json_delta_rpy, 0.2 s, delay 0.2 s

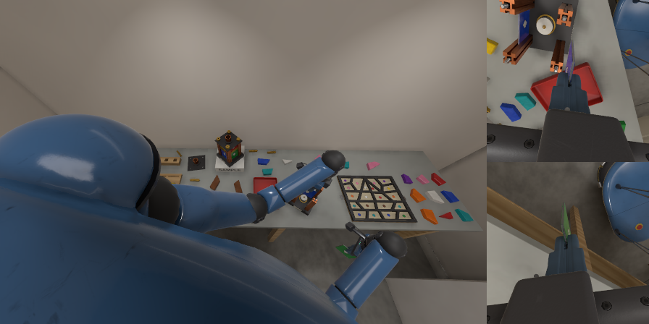R 387 -326 155, 0 0 -100, -97 25 0, 2. L 521 -70 258, 0 1 -100, -100 9 0, 2. Base. Camera 92 31 945, 48 29 -83, 51 -86 0

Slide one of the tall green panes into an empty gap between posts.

{"right": {"grip": 0.00}, "left": {"position": {"x": 10.9, "y": -3.3, "z": 0.5}, "grip": 0.01}, "base": {"forward": 0.0, "left": 0.5, "turn_left": 0.0}}
